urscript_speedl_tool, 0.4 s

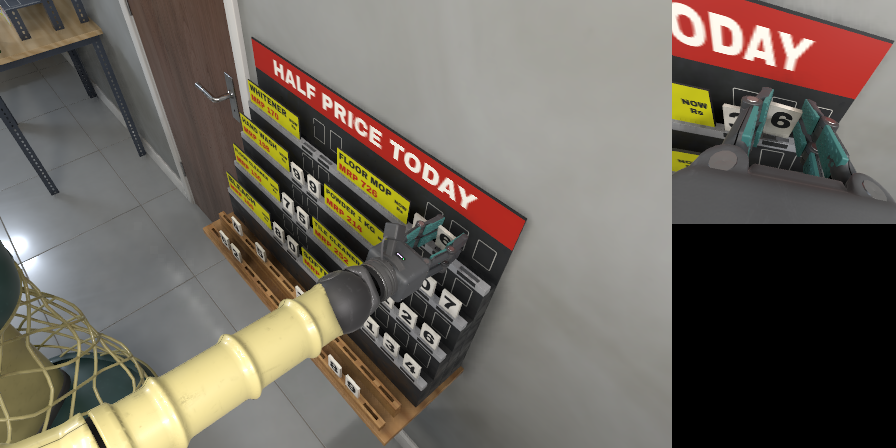R 177 592 495, 75 17 64, 64 6 -77, 39. Base. Camera 989, 0 74 67, 100 1 0

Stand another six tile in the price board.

speedl(in_tool([-0.017, 0.004, -0.003, 0.00, 0.00, 0.00]), a=5)
rq_move(187)
set_base([0.000, 0.000, 0.000])
